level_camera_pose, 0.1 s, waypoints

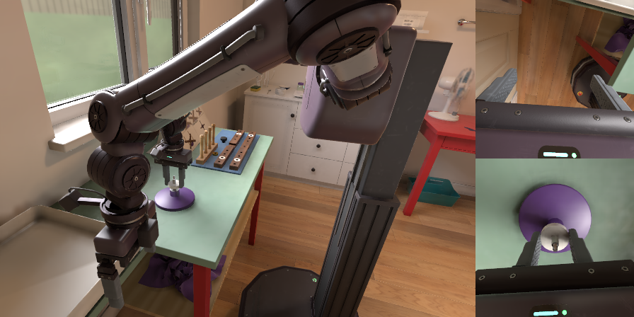R -178 498 781, 0 100 0, -97 0 25, 40. L -157 413 348, 0 100 0, 16 0 99, 110. Base. Camera 568, 3 45 89, 100 -7 0
R455624445500600500403500525040 L461603337500600500516500599110 B500500500

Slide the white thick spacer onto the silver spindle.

R455628445500600500403500525056 B500499500
